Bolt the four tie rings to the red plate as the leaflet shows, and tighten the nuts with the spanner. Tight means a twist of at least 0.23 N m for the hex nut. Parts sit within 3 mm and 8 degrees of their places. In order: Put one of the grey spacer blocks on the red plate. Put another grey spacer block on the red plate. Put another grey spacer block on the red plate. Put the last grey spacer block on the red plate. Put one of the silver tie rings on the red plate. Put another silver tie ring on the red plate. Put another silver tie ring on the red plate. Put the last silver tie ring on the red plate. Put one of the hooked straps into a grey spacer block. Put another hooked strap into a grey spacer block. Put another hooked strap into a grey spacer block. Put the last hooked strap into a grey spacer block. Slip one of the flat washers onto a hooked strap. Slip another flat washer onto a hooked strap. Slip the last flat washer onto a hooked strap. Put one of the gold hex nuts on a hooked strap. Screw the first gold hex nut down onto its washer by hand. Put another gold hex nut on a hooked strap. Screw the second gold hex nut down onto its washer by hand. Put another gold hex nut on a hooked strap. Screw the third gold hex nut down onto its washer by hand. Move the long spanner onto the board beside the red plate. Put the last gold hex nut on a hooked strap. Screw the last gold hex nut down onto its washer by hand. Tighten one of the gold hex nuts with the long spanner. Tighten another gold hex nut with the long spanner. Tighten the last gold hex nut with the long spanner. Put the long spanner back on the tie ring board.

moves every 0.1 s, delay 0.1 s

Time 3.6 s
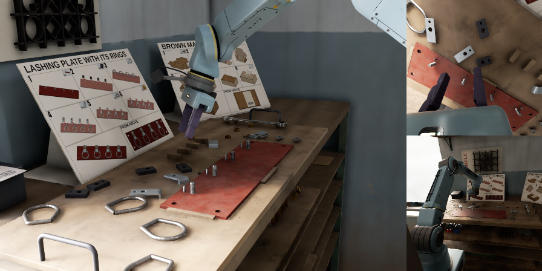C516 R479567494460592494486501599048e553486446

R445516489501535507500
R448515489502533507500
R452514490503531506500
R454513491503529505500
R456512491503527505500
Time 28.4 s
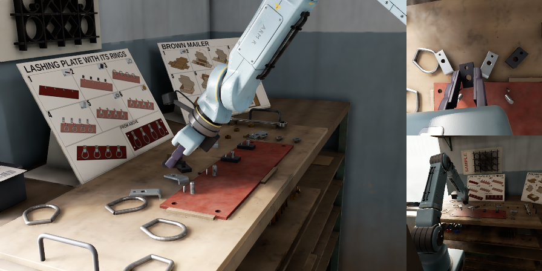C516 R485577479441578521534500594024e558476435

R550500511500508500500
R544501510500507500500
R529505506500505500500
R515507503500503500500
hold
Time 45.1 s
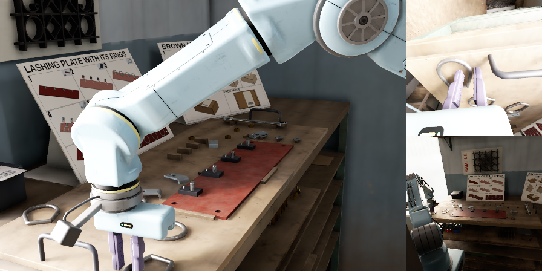C516 R466590394500600500407500536020e539502391

hold
R500500500500500500490
R500500500500500500480
hold
hold
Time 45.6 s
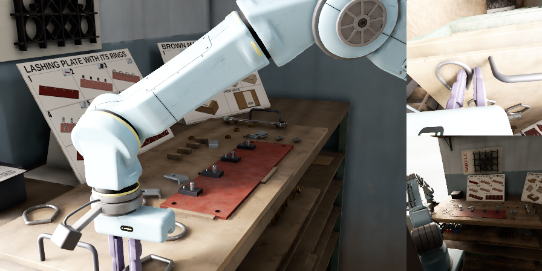C516 R466590394500600500407500536009e539502391

hold
hold
hold
hold
R500490500
R501478502500499500500
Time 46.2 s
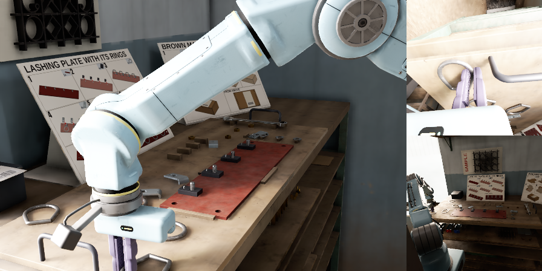C516 R466590394500600500407500536008e539501391

R506466510500491500500
R512463520500481499500
R520471531500469499500
R525484539500461499500
R528494543500458499500
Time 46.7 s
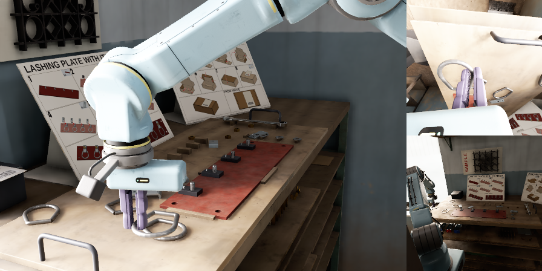C516 R473575404500600500400500501008e547486401

R529498543500457499500
R530500543500457499500
R530500544499457499500
R530500543499457499500
R530503543500458500500
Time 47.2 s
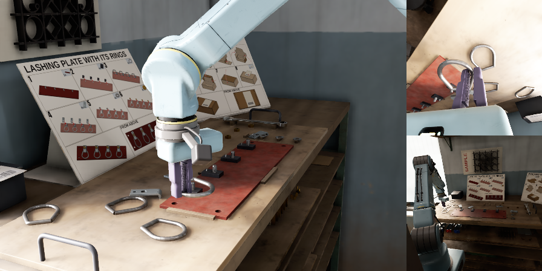C516 R489574427500600500430500429008e556475421

R526511537500465500500
R519519527500474500500
R511521515500485500500
R504516505500495500500
R500509500
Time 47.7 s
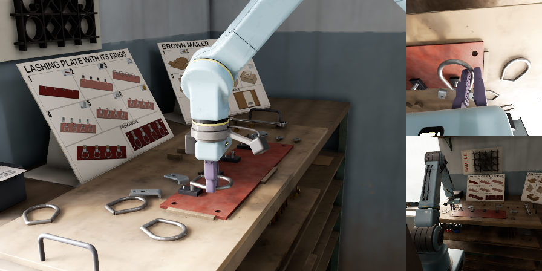C516 R500581442500600499472499404008e558475433

R500503500501500500500
hold
hold
hold
hold
hold
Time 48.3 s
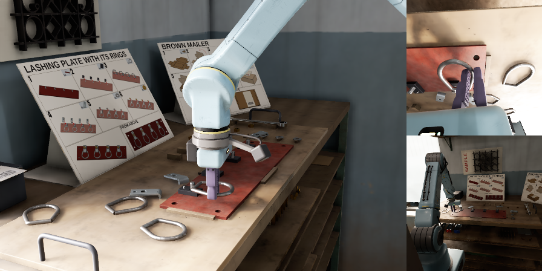C516 R500583442500600500472500404008e558475432

R503501505
R507503509
R508505510
R506506508
R503508505
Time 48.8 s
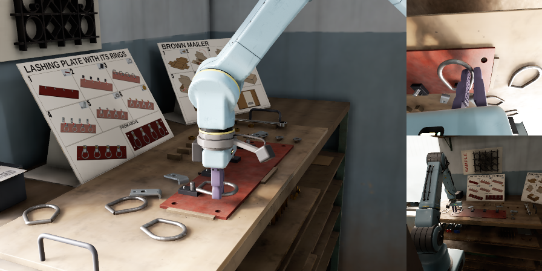C516 R503585446500600500472500404008e559475435

R502508502
R501507500
R500506500
hold
hold
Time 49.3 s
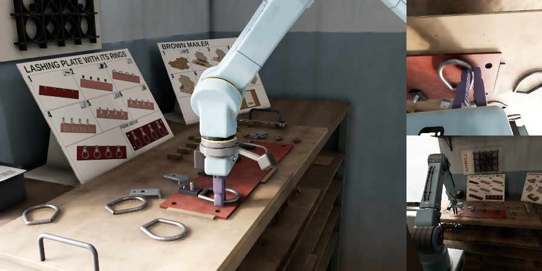C516 R503589446500600500472500404008e557477435

hold
R500500500499500500510
R500500500499500500508
hold
hold
hold
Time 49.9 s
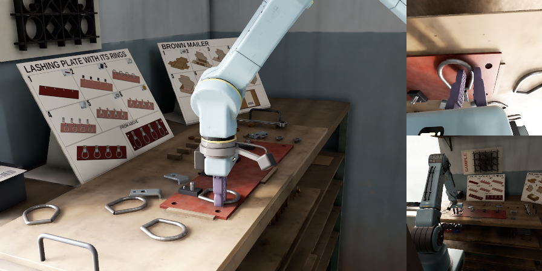C516 R503588446500600499472499404016e557477436

hold
R500499499
R499496497500500500503
R496488493500503500500
R491482488500508500500
R480483475501519500500
R470487463501529500500
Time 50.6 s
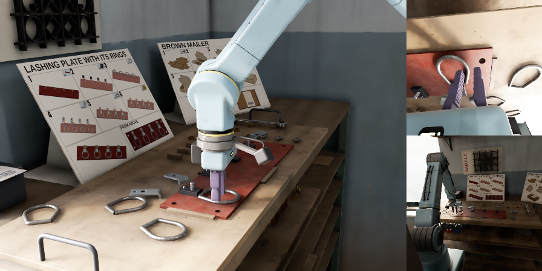C516 R502584443500600499467499406019e558475433

R466490458500532500500
R469492462500529500500
R478499472500521500500
R488504484500512500500
R495504495
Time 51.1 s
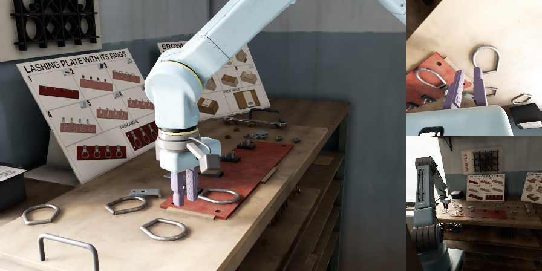C516 R485579424500600500424500435019e550481415

hold
hold
hold
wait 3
R500505504
R500511508
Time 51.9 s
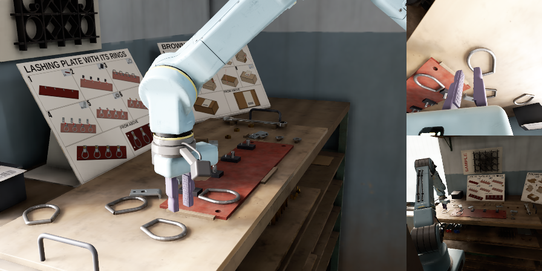C516 R485580423500600500423500437019e550481416

R500515508
R500514505
R500513502
R500513501
R500510500
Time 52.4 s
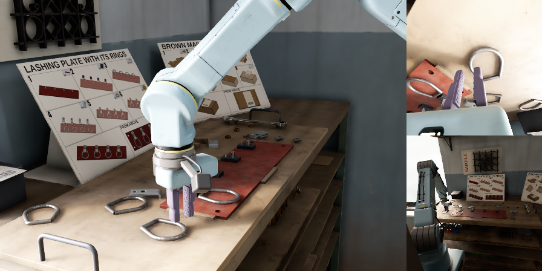C516 R485588426500600500423500437019e547485417

R500506500
R500503500
hold
hold
R500500500500501500481
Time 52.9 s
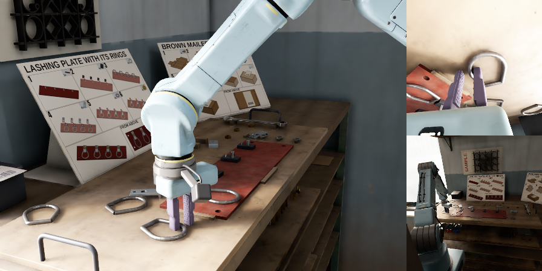C516 R485590426500600500423500437019e546486417

hold
hold
hold
hold
hold
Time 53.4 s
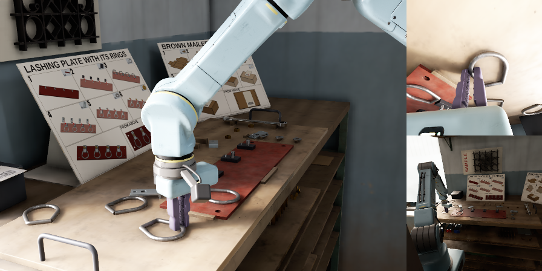C516 R485590426500600500422500437008e546486417

hold
hold
R500490500
R502479502500499500500
R509473514500498500500
R518474528500497500500
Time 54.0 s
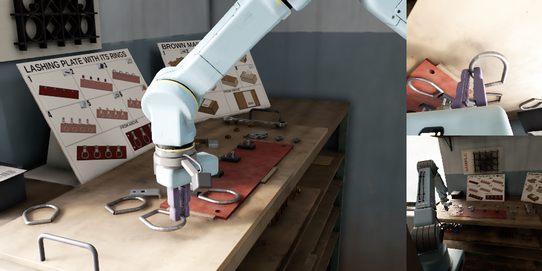C516 R486583428500600500423500436008e550482418

R525482540500495500500
R528493545500494500500
R529499547500494500500
R531500549500494500500
R531499548500494500500
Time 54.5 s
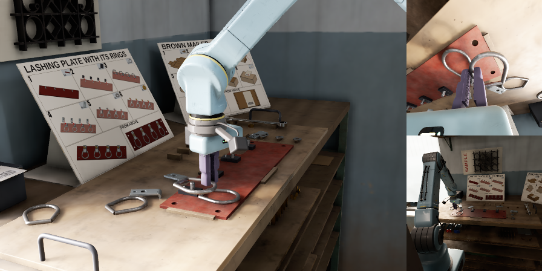C516 R502578452499600500430500428008e560473432

R530500548500494499500
R529499547500494500500
R529500547500494500500
R528503544500495500500
R524506537500495500500
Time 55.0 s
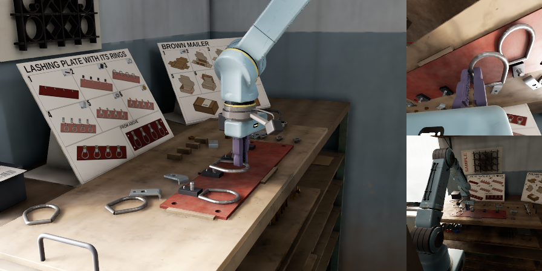C516 R518579477500600500439500421008e569471447

R514510522
R506512509
R501508502
hold
hold
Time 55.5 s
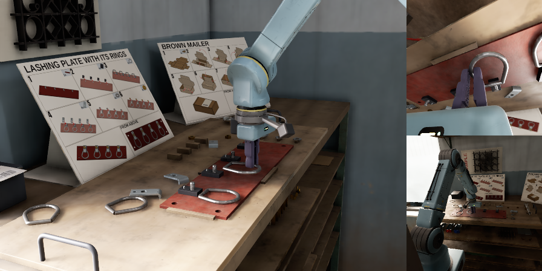C516 R522583483500600500441500420008e569473452

hold
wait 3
R497504500500498499500
R494508501500497499500
R495510501
R499510501500499500500
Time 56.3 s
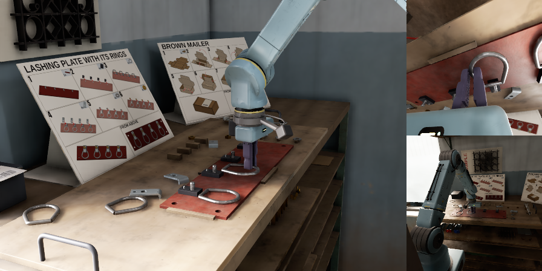C516 R521585483501600500443500418008e567475453

R500508500
R500506500
R500503500
hold
hold
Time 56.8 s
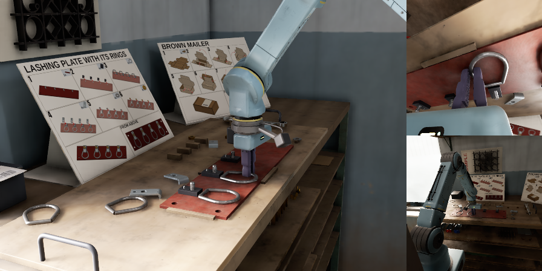C516 R521588484501600500443500418008e566477454

R500500500500500500510
R500500500500500500508
hold
hold
hold
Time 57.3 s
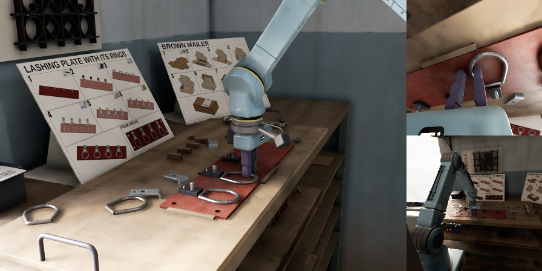C516 R521588484501600500443500418016e566477454

hold
R499499499
R499495498
R498486498500499500500
R495479496500496500503
R482479485500486500500
R468485473500474500500
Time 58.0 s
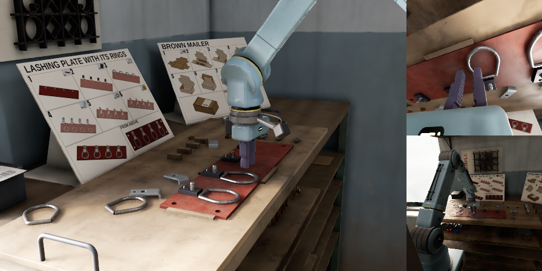C516 R517581480500600500451500413019e567474450

R458492465500466500500
R454497462500463500500
R454500462500463500500
R453500462499462500500
R453499463499462500500
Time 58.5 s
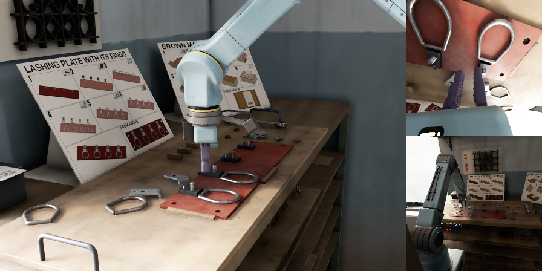C516 R493578461501600500517500401019e557481446

R453499463500463501500
R458499466500466501500
R464500472500471500500
R476504482500480500500
R487507491500490500500
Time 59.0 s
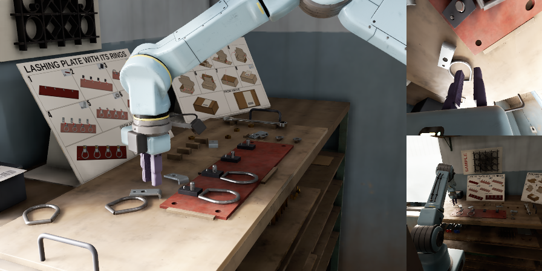C516 R472579446500600500568500427019e545493441

R495505497
hold
R500500500499500501500
hold
R500500501500500500500
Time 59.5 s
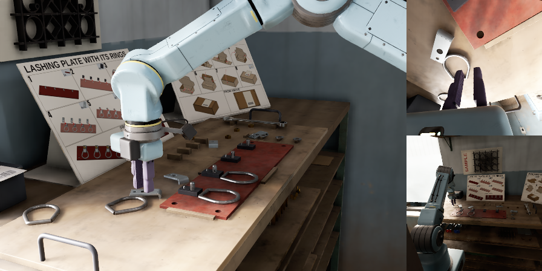C516 R470580445500600500570500429019e544495441

hold
hold
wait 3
R496505499
R492511499
R493515499
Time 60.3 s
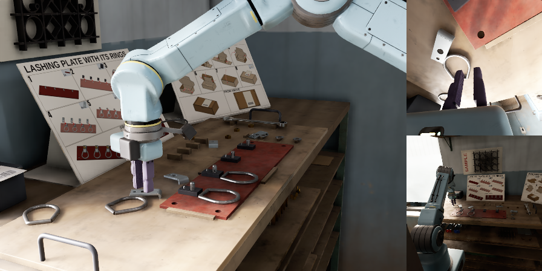C516 R469581445500600500570500429019e543498441

R496515500
R498513500
R500513499
R501510499
R500506500
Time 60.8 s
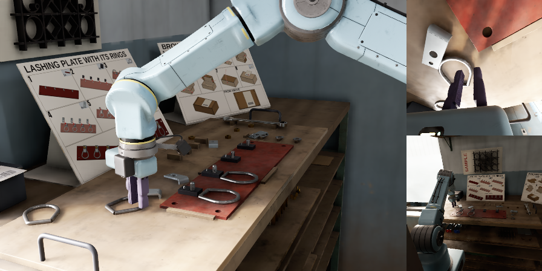C516 R468589445500600500570500429019e540502441

R500503500
R500501500
hold
R500500500500500500481
hold
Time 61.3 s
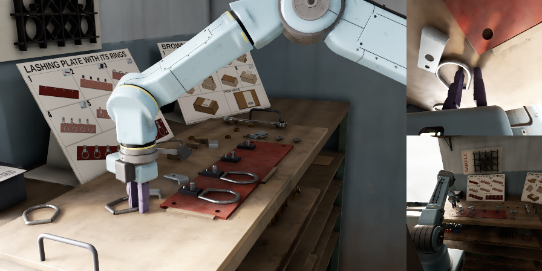C516 R468590445500600500570500429019e540502441

hold
hold
hold
hold
hold
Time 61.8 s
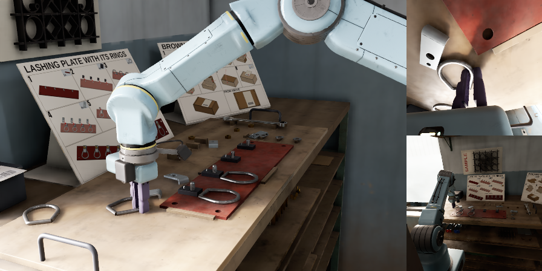C516 R468590445500600500570500429008e540502441

hold
R500500496
R500498493
R500490493
R502480498500501500500
R514473511500507500500
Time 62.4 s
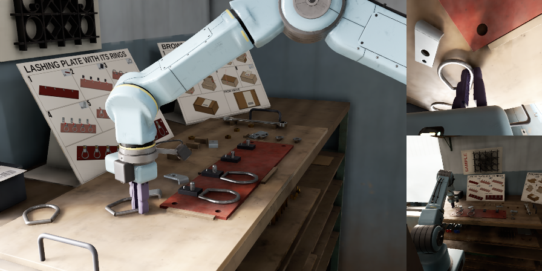C516 R468587442500600500570500429008e541499440

R527473525500515500500
R538482535500521500500
R543493539500524500500
R545499541500525500500e528476520
R546499542500525500500
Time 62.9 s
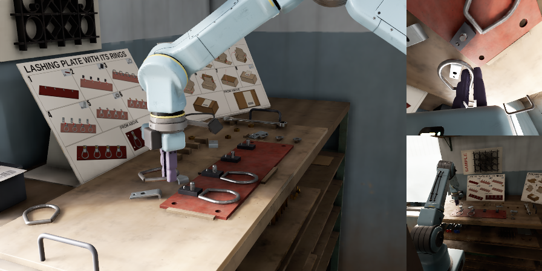C516 R486578457500600500542500409008e556483447

R545500542500525500500
R545500541500525500500
R545499542500524499500
R544499542500524499500
R541502539500523500500
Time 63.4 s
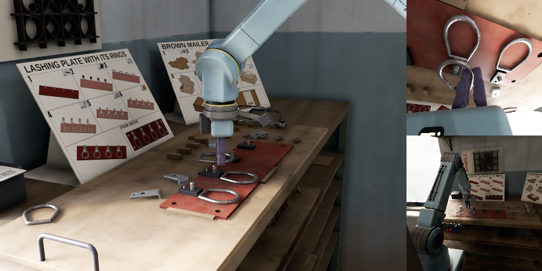C516 R511578480500600500497500400008e569475455

R536506533500520500500
R522510521500512500500
R509513509501505500500
R502509502
hold
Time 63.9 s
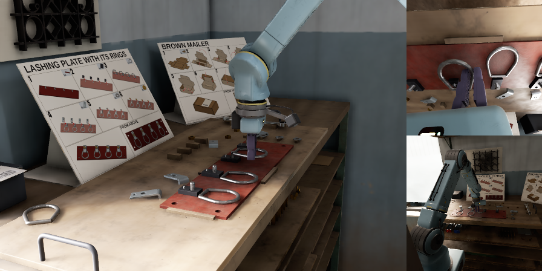C516 R524583491500600500472500404008e573475460

hold
hold
hold
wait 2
R504501505500501499500
R507503509500502498500
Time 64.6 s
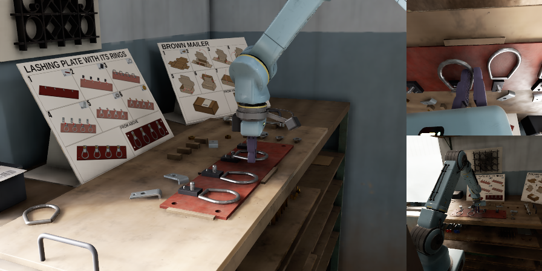C516 R524583492500600500472500404008e573475460

R508505510499503499500
R506506508500502499500
R503508505
R500509502
R500508500
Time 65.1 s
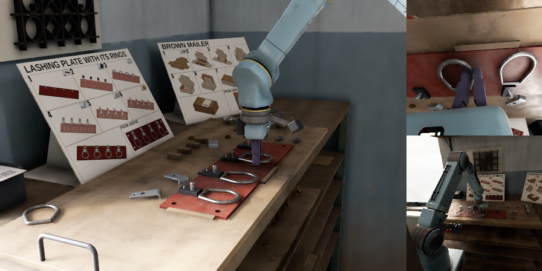C516 R527587496502600500469501405008e572478463

R500505500
R500502500
hold
hold
hold
R500500500500500500510
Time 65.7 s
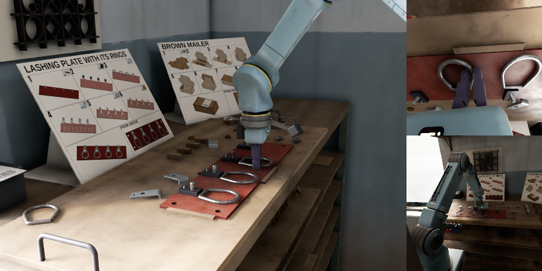C516 R527588496502600500469501405008e572478463

R500500500500500500508
hold
hold
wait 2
R500499498
R499496497
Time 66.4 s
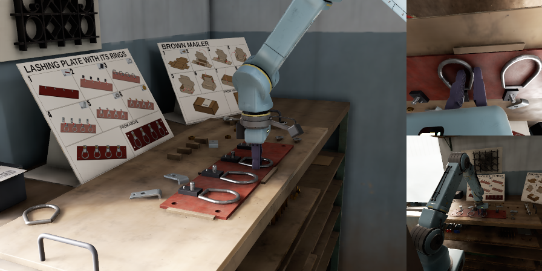C516 R527588496502600500469501405016e572478463

R498487498
R495479498500496499500
R482479491499484496500
R466484483499470493503
R455492479500461491500
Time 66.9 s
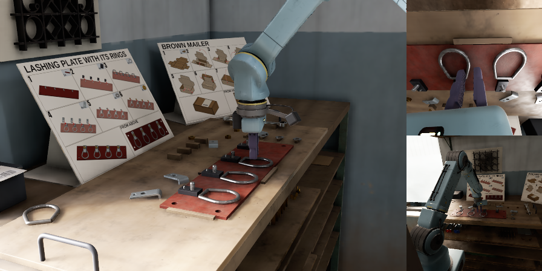C516 R521580492506600500485501401016e570477459

R450497477501456490500
R449500477503455490500
R449499477504455491500
R449499477506456492500
R448499478507456493500
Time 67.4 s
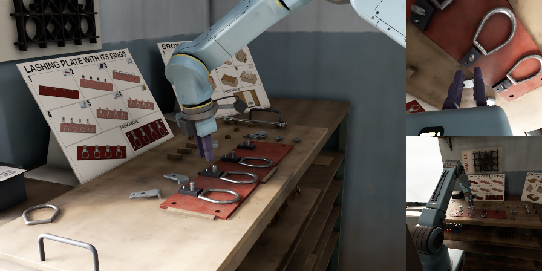C516 R494578481518597515562500422019e551491451

R447500478508455495500
R447499479509455496500
R447499480510455498500
R445499479510454499500
R445499480510455501500
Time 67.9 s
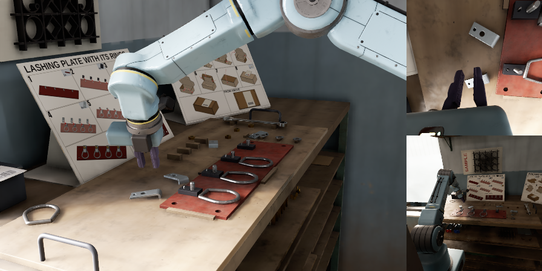C516 R465578470502591541600500495019e539503438

R444499480510455503500
R444499480509455505500
R444499479507456506500
R447500480506459507500
R453501483505463507500
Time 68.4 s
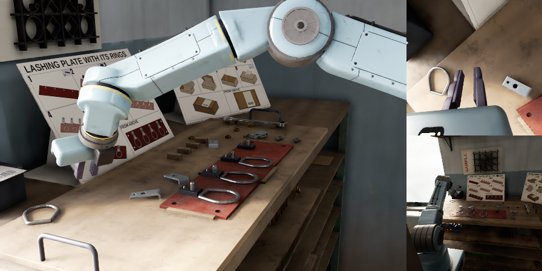C516 R435577459461583541571499570019e533515436

R468504488503474505500
R482506494501486504500
R492504498
R498501501
hold
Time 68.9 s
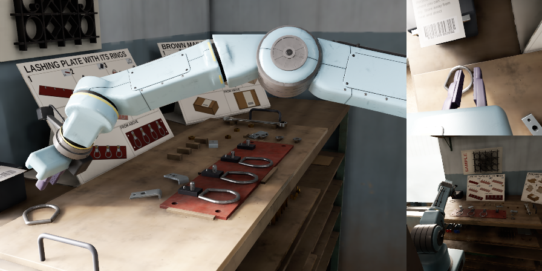C516 R423579455444578529545500589019e531523437

R500500501500499500500
R500500500
hold
hold
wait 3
R502505496500501500500
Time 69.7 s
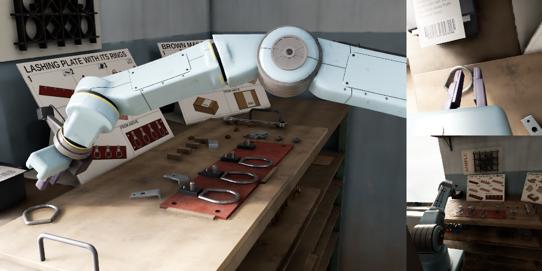C516 R423579455444578528545500589019e531523438

R505510492499502500500
R504514492
R503514497500501500500
R501514498
R501513499
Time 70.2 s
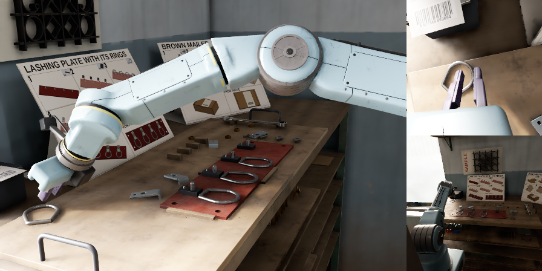C516 R424585453444578529547500588019e531523436

R500510500
R500507500
hold
R500501500
R500500500
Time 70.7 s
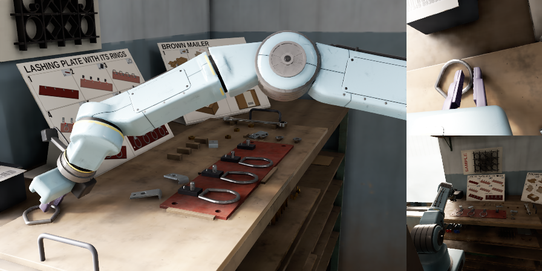C516 R425589452445578529547500588019e531525436

R500500500500500500481
hold
hold
hold
hold
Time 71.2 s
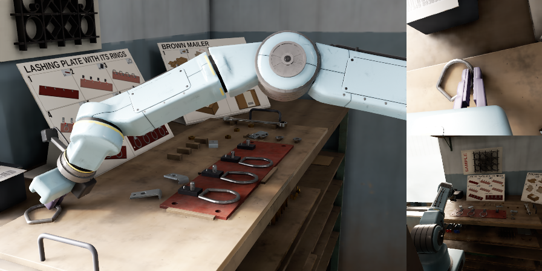C516 R425589452445578529547500588006e531525436

hold
hold
hold
R500491500
R503481501500501500500
R515474508500508500500e509471504
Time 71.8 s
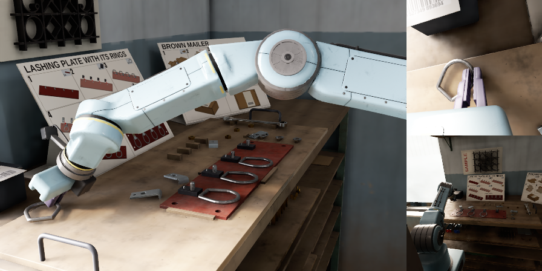C516 R425585452445578530547500588006e531522436

R530475518500516500500
R543482526500522500500
R551492530500526500500
R554499531500528500500
R555500532500529500500
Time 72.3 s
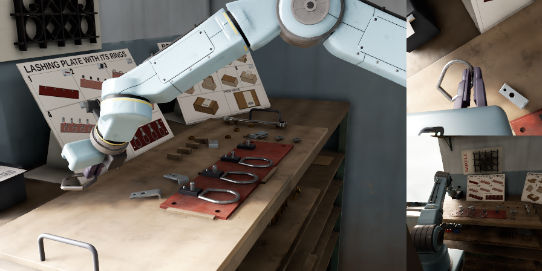C516 R448578465460578549578501563006e540500436

R555500532500529499500
R554500531500529499500
R555500532500529500500
R555500531500529500500
R555501532500529499500
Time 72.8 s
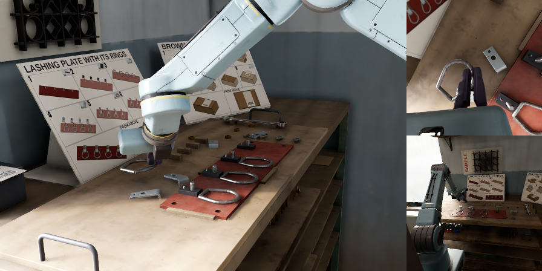C516 R478577481491578562599501514006e547489435

R554501531500529499500
R555501532500530500500
R553500532500529500500
R553500531500529499500
R553500531500529499500e509498522
